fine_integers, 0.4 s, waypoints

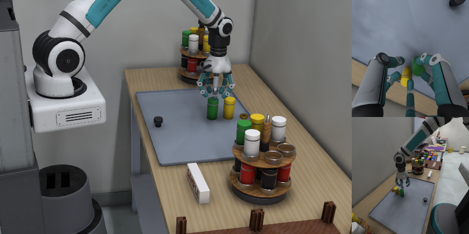R 631 139 128, -1 -1 -100, 47 88 -1, 52, tips 0 -34 146, 32 -10 147, 20 27 146, -20 28 147, -32 -11 146. Base. Camera -131 -1327 873, 34 82 -46, 93 -37 3
63084,13872,12763,-7539,-30467,197,5189,0,-3394,14638,3234,-1030,14651,1992,2741,14649,-1997,2754,14658,-3161,-1057,14607,0,0,0

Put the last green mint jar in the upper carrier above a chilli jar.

64416,17802,11278,-8164,-30353,17,5137,0,-3319,14635,3193,-983,14650,1968,2758,14608,-2026,2764,14617,-3250,-1003,14605,-8,7,-4
